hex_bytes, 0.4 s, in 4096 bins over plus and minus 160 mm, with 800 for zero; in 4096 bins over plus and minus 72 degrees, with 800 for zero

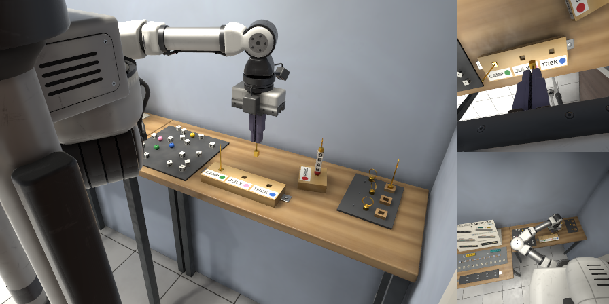R 64 378 689, 0 100 0, 86 0 -51, 2. Base. Camera 1323, 0 52 85, 100 1 0

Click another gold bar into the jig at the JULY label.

7AE70192A7FB7F87FEFFF800800800
